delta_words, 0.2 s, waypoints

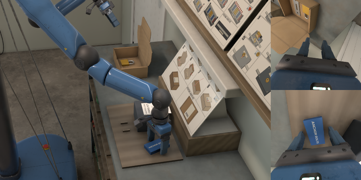R 121 1099 1160, 0 100 0, -52 0 85, 78. L -73 968 1933, 58 75 -31, -19 50 85, 40. Base. Camera 1124, 2 59 81, 100 -3 0

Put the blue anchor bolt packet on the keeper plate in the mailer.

R down 2 tipaway 0 L right 0 B500500500
